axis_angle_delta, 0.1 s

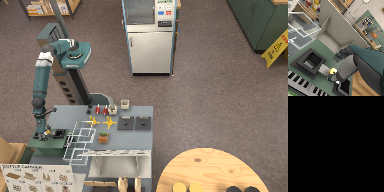R 97 -739 943, 0 0 -100, 4 -100 0, 56, tips 13 9 125, 23 81 126, 6 80 125. Base. Camera 875 -1286 2067, -11 64 -76, 99 12 -5

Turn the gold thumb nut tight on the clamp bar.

position: 0.8 -1.3 0.0; rotation: -0.35 -0.83 0.43 0.4; gripper: 4.2; thumb: 0.3 0.5 0.0; index: 0.1 0.1 0.0; middle: 0.0 0.1 0.0
base: 0.0 0.0 0.0
